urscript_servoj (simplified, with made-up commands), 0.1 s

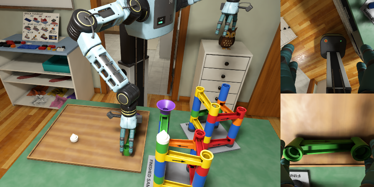R joints 37 92 -81 98 -95 46 67, 309 -510 45, 0 0 -100, -52 85 0, 112, tips 19 -78 124, 19 79 124, -19 78 124, -19 -79 124. L joints 111 36 -91 105 -71 97 -20, 423 101 395, 0 0 -100, 0 -100 0, 112, tips 19 66 131, 19 -66 131, -19 -66 131, -19 66 131. Torso joints 780. Base. Camera 714 -937 661, -53 65 -55, 77 64 1
right: servoj([0.6460, 1.6078, -1.4052, 1.7090, -1.6640, 0.8115, 1.1609])
right: rq_move(0)
right: set_thumb([0.019, -0.078, 0.124])
right: set_index([0.019, 0.079, 0.124])
right: set_middle([-0.019, 0.078, 0.124])
right: set_ring([-0.019, -0.079, 0.124])
left: servoj([1.9338, 0.6359, -1.5863, 1.8379, -1.2350, 1.6851, -0.3514])
left: rq_move(0)
left: set_thumb([0.019, 0.066, 0.131])
left: set_index([0.019, -0.066, 0.131])
left: set_middle([-0.019, -0.066, 0.131])
left: set_ring([-0.019, 0.066, 0.131])
set_torso([0.780])
set_base([0.000, 0.000, 0.0000])

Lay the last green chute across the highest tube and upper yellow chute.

right: servoj([0.6406, 1.5977, -1.4091, 1.6991, -1.6695, 0.8017, 1.1636])
right: set_thumb([0.019, -0.071, 0.128])
right: set_index([0.019, 0.073, 0.128])
right: set_middle([-0.019, 0.072, 0.128])
right: set_ring([-0.019, -0.071, 0.129])
left: servoj([1.9337, 0.6341, -1.5866, 1.8362, -1.2350, 1.6853, -0.3513])
set_base([0.000, 0.000, -0.0002])
